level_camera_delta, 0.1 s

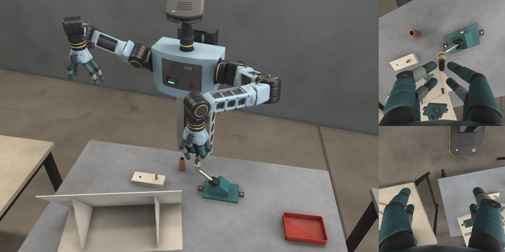R -427 645 1102, 0 100 0, 94 0 -35, 112, tips 19 -66 131, 19 66 131, -19 66 131, -19 -66 131. L 29 765 769, 0 100 0, 86 0 -51, 18, tips 18 17 131, 19 -17 131, -19 -17 131, -19 17 131. Base. Camera 972, 1 63 77, 100 -1 0

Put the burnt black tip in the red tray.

R500500500t500500500i500500500m500500500r500500500 L492500509500574500500t500500500i500501500m500500500r500500500 B500500500
